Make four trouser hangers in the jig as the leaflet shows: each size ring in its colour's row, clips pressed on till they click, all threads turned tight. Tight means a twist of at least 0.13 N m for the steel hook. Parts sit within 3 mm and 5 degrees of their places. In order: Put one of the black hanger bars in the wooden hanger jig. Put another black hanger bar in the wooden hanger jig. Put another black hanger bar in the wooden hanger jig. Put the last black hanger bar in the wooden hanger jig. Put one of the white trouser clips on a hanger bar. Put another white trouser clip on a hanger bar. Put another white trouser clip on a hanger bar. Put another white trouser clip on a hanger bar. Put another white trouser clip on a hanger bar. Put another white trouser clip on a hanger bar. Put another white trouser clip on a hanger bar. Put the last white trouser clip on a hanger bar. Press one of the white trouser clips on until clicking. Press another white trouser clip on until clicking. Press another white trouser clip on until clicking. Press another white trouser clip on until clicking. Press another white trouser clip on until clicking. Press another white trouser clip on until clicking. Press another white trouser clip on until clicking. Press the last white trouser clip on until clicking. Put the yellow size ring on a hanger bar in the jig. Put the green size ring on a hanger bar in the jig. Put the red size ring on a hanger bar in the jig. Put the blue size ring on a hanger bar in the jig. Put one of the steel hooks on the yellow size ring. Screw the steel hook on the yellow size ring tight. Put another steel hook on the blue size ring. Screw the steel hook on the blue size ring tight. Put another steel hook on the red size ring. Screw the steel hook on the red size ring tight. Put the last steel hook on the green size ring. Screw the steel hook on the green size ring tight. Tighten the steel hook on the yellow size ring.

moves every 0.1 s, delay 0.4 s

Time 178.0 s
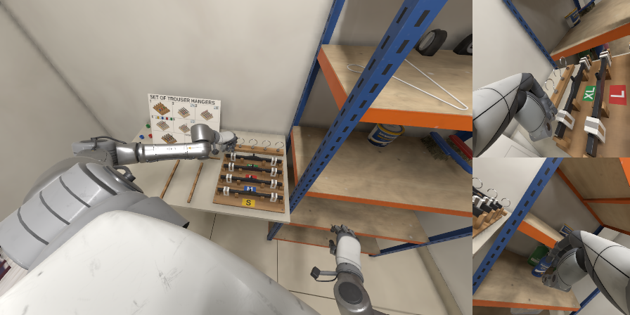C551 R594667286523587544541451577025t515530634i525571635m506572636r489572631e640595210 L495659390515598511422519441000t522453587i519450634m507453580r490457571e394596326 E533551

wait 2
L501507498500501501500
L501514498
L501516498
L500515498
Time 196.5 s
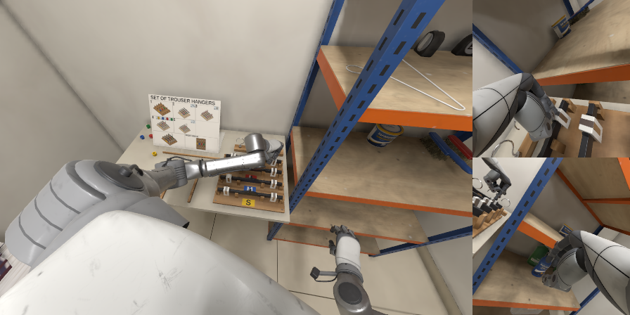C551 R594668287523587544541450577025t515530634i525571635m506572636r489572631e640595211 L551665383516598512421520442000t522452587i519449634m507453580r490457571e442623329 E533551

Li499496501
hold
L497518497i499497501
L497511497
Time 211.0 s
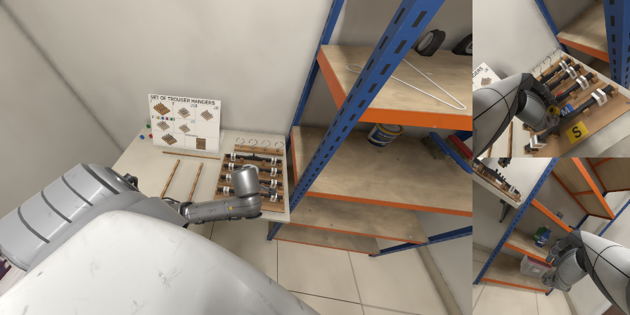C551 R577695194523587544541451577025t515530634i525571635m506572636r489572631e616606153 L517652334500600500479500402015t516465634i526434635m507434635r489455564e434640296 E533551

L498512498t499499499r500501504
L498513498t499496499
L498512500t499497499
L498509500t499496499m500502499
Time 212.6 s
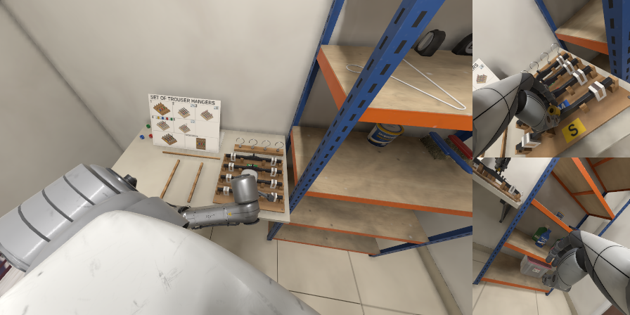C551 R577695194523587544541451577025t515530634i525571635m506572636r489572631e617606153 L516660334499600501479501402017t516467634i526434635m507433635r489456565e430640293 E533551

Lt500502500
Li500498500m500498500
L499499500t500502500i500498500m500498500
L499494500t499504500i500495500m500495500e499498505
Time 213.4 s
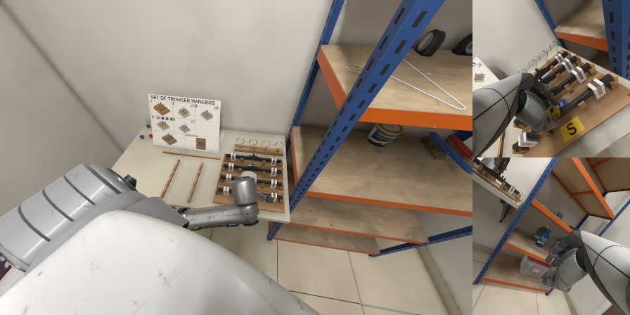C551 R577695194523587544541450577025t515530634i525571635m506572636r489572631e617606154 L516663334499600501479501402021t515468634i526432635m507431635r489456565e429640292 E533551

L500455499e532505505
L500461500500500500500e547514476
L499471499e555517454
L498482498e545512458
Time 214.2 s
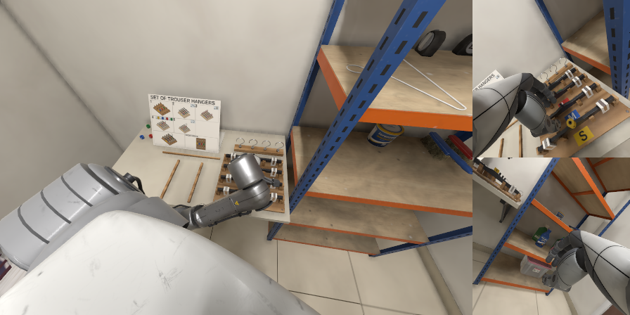C551 R577695194523587544541451577025t515530634i525571635m506572636r489572631e616606153 L517636334501600501479501402036t514475634i526424636m507423635r489457571e451645288 E533551

hold
L499499499
hold
B501500500
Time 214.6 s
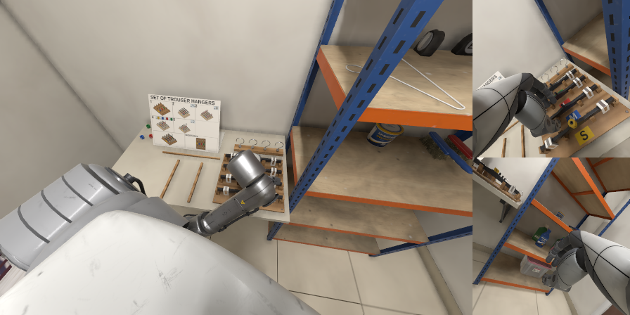C551 R576695194523587544541451577025t515530634i525571635m506572636r489572631e616606154 L516634334500600501479501402036t514475634i526424636m507423635r489457571e457646283 E533551

B506503506
B516508518
B528513533
B539519545
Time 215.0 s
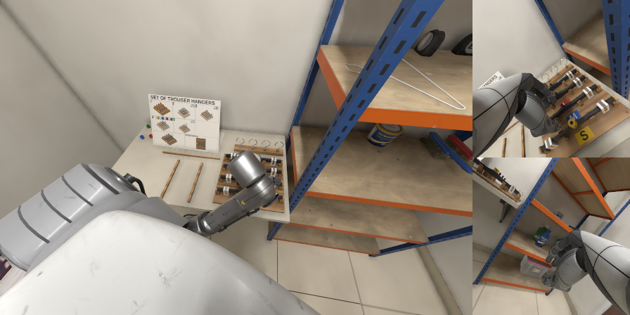C551 R577696194523587544541450577025t515530634i525571635m506572636r489572631e616606154 L516634334500600502479501402036t514475634i526424636m507423635r489457571e457646283 E533551

B548524555
B553527561
B556528565
B556528566
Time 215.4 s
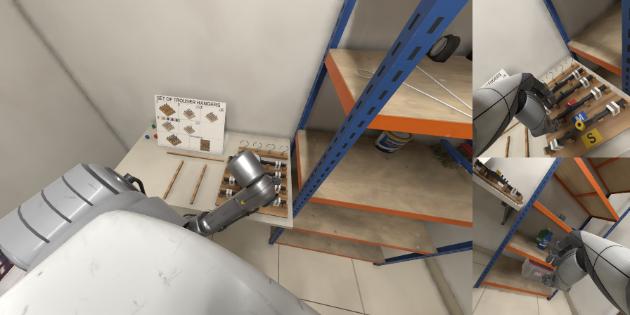C551 R577696196523587545541450576025t515530634i525571635m506572636r489572631e617607156 L516633335500600502479502402036t514475634i526424636m507423635r489457571e457646285 E533551

B553527562
B547524556
B540520547
B530515535
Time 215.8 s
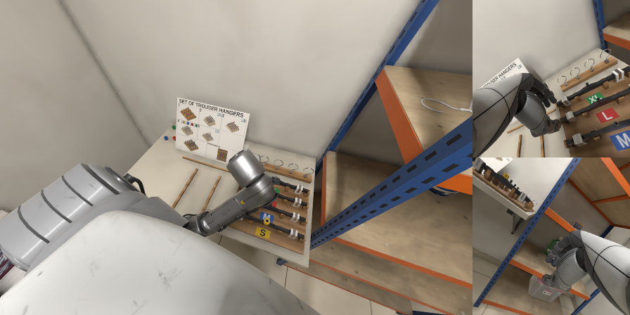C551 R576695195523587544541451577025t515530634i525571635m506572636r489572631e616607153 L516634334500600501479501402036t514475634i526424636m507423635r489457571e456646282 E533551

B519509521
hold
hold
hold
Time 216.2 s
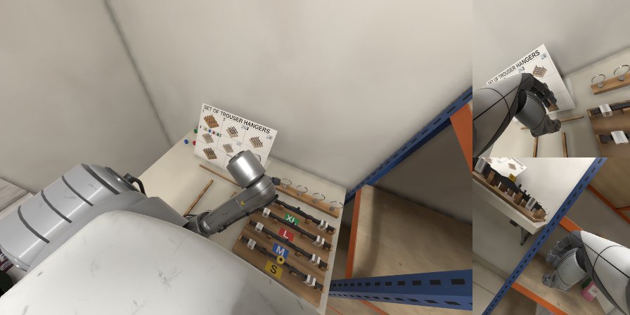C551 R576695193523587544541451577025t515530634i525571635m506572636r489572631e616606152 L516634333500600501479501402036t514475634i526424636m507423635r489457571e456646281 E533551

hold
hold
hold
hold
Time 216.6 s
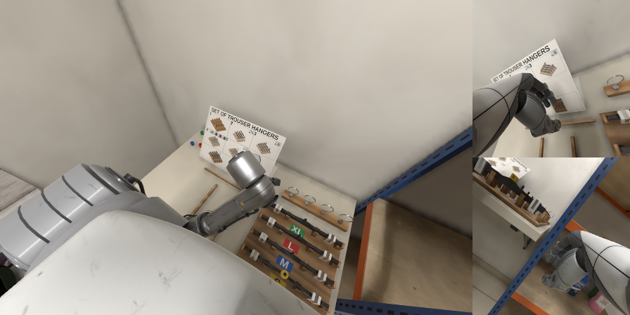C551 R576695193523587544541451577025t515530634i525571635m506572636r489572631e616606152 L516634333500600501479501402036t514475634i526424636m507423635r489457571e456646281 E533551

hold
hold
hold
hold
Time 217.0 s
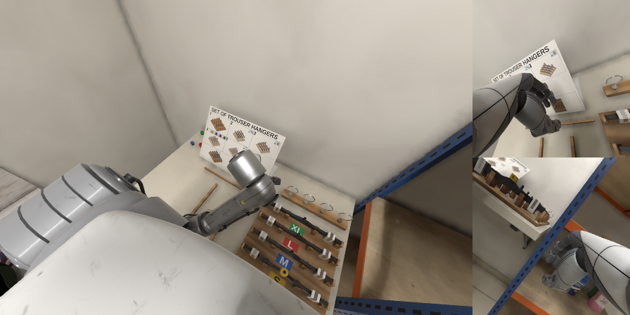C551 R576695194523587544541451577025t515530634i525571635m506572636r489572631e616606153 L516634334500600501479501402036t514475634i526424636m507423635r489457571e456646282 E533551

hold
hold
hold
hold
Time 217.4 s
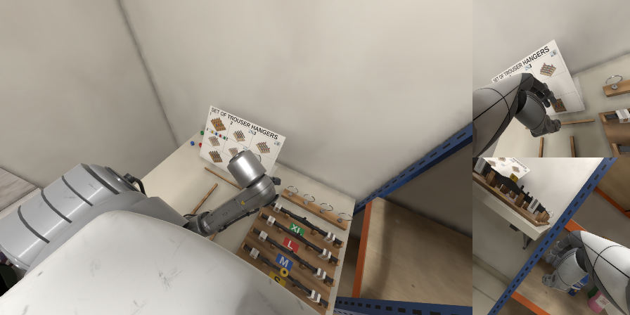C551 R577695194523587544541450576025t515530634i525571635m506572636r489572631e616607154 L516634334500600502479502402036t514475634i526424636m507423635r489457571e457646283 E533551

hold
L491500506500499499500t500501500i500498500m500499500
L482502513
L471504521500498497500
L462504527500497496500
L456505531500496496500e466497500
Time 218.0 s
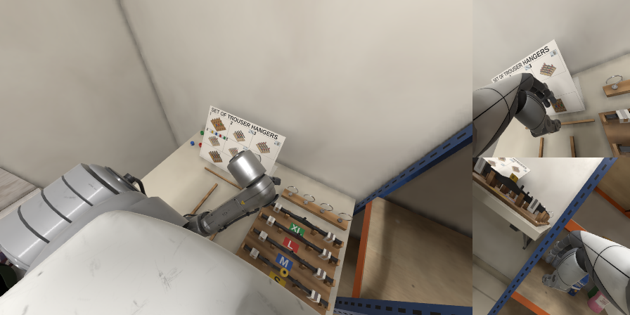C551 R577695194523587544541450577025t515530634i525571635m506572636r489572631e616606154 L516634334500600502479501402036t514475634i526424636m507423635r489457571e457646283 E533551

L455505532500496497500e465496501
L455505533500496496500e466495500
L455505533500495496500e469494499
L455506533501495496500
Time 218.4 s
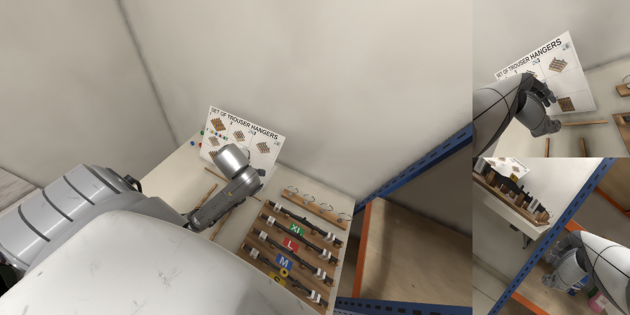C551 R576695194523587544541450577025t515530634i525571635m506572636r489572631e616606154 L506635342503600501482502402038t514476634i526422636m507422635r489457571e447646282 E533551

L455506533501496496500
L454506533501496497500
L454505534500495497500
L455506534500495496500
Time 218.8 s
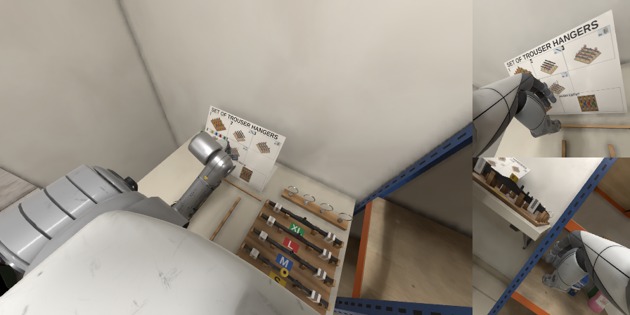C551 R577695194523587544541450577025t515530634i525571635m506572636r489572631e617606153 L487638356509600500489501401038t514476634i526422636m507422635r489457571e434644282 E533551

L455506534501496496500
L455506533501496497500
L455506533501495497500
L456506533500495496500
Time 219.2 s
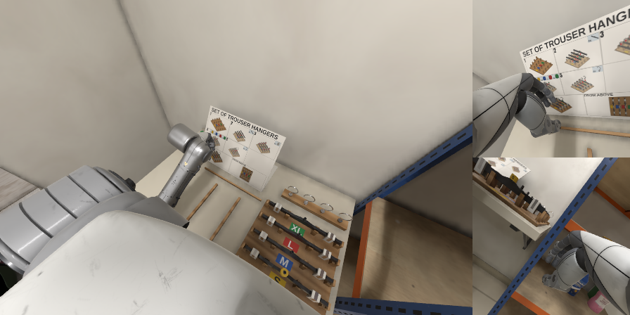C551 R577696194523587544541450576025t515530634i525571635m506572636r489572631e617607154 L469640371514599500495501400038t514476634i526422636m507422635r489457571e423640283 E533551

L456506533500496496500
L456506534501496497500
L456507534501496497500
L461510537500496497500
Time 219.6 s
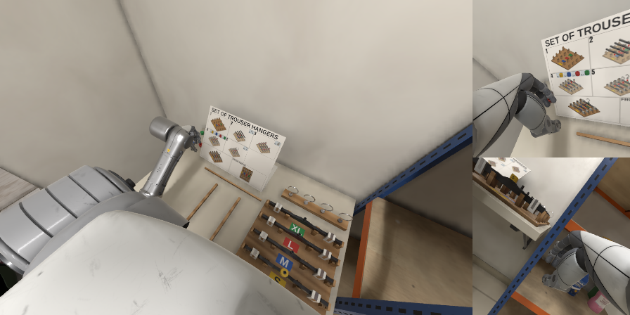C551 R577695194523587544541450577025t515530634i525571635m506572636r489572631e617607153 L450643385520598501501501400038t514476634i526422636m507422635r489457571e415637286 E533551

L469513540500496497500
L484518544500496498500
L499523546501497499500
L514526544
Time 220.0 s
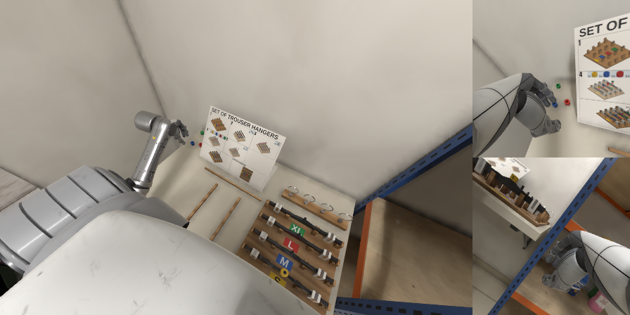C551 R577695194523587544541450577025t515530634i525571635m506572636r489572631e617607153 L431646400526597502506501400038t514476634i526422636m507422635r489457571e409632293 E533551

L523527542
L527527540
L528526539
L527525538
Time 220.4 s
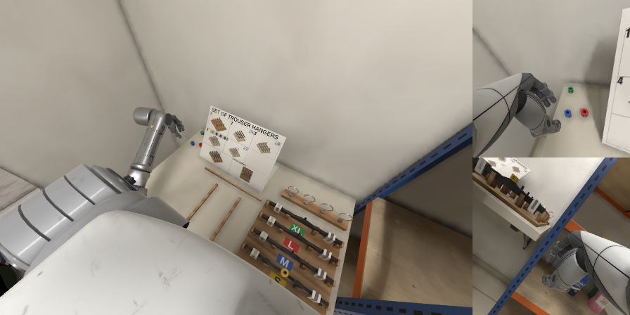C551 R577695194523587544541450577025t515530634i525571635m506572636r489572631e617606153 L424653418530595503511499401038t514476634i526422636m507422635r489457571e412627307 E533551

L525524535
L520518526
L514512517
L508505508
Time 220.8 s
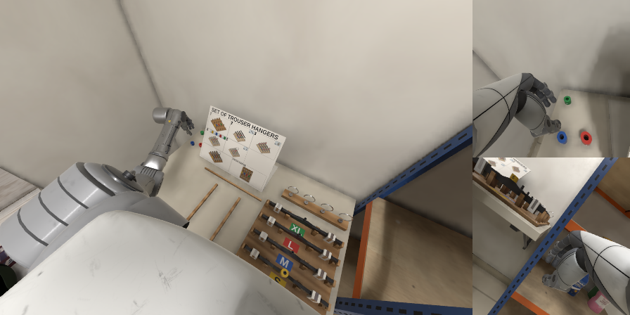C551 R577695194523587544541451577025t515530634i525571635m506572636r489572631e617606153 L433665436530595503511500401038t514476634i526422636m507422635r489457571e423623322 E533551

L503501502
hold
hold
hold
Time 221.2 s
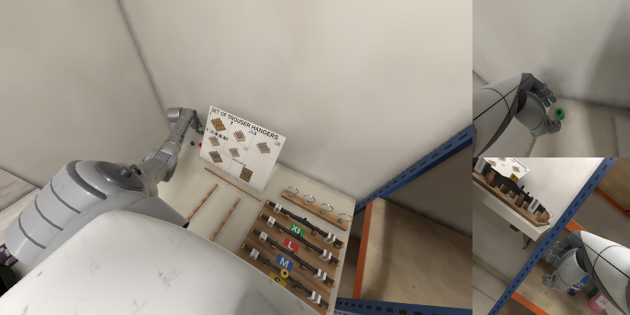C551 R577695194523587544541451577025t515530634i525571635m506572636r489572631e616606153 L441673448530595503511500401038t514476634i526422636m507422635r489457571e434616334 E533551

hold
hold
L501498499
L501498498
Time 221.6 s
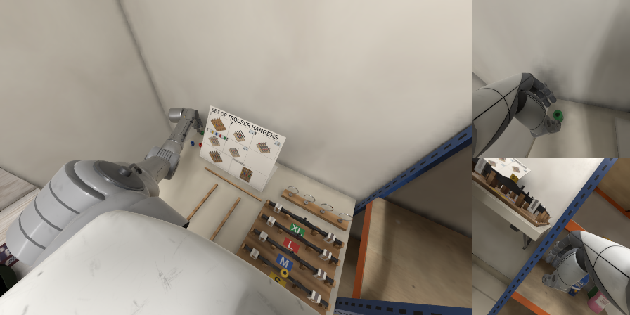C551 R577695194523587544541451577025t515530634i525571635m506572636r489572631e617607153 L442674449529596504511500401038t514476634i526422636m507422635r489457571e435615335 E533551

hold
hold
hold
L501506500
L502514501499500500500
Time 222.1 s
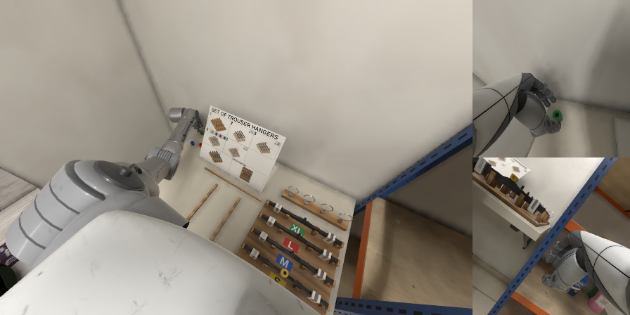C551 R577695194523587544541451577025t515530634i525571635m506572636r489572631e617607153 L442673449529596504511501401038t514476634i526422636m507422635r489457571e435616335 E533551

L502516501
L501513500
L500509499
L500503499
L500500499
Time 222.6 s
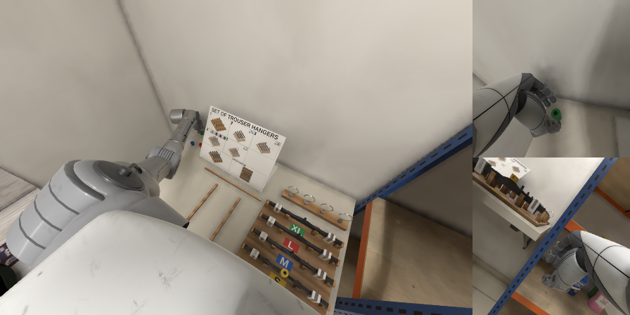C551 R577695194523587544541450577025t515530634i525571635m506572636r489572631e617607153 L443677449529596503511500401038t514476634i526422636m507422635r489457571e436615336 E533551

hold
hold
Lt500497500i500504500m500503500
Lt501494500i500508500m500507500
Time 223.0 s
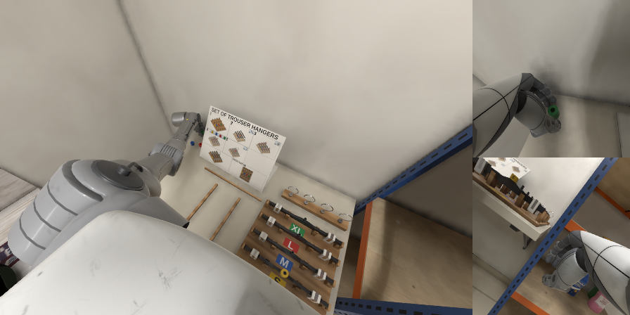C551 R577695194523587544541451577025t515530634i525571635m506572636r489572631e617607153 L443681449529596503511500401038t514476634i526422636m507422635r489457571e438614338 E533551

Lt501491500i500506500m500510500
Lt501497500i500506500m500505500
Lt500497500i500505500m500504500
Lt500498500m500502500
hold
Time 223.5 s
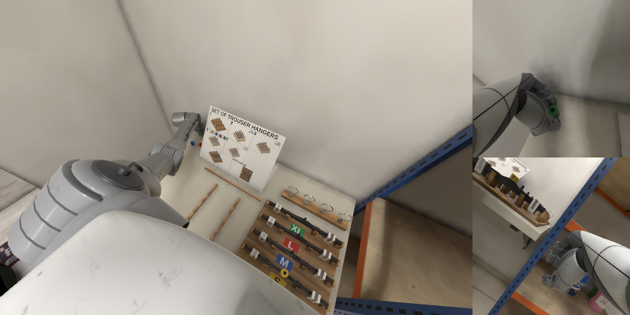C551 R577695194523587544541451577025t515530634i525571635m506572636r489572631e617607153 L443681449529596503511500401029t515472634i526427636m507427635r489457571e438614338 E533551

L499498498t500495499i499504499m500503499
L497491496t501483495i498510497m500508497r500500498
L495483493500501500500t502480493i498512496m500509496r500500497
L493482489500502500500t501481493r500500497
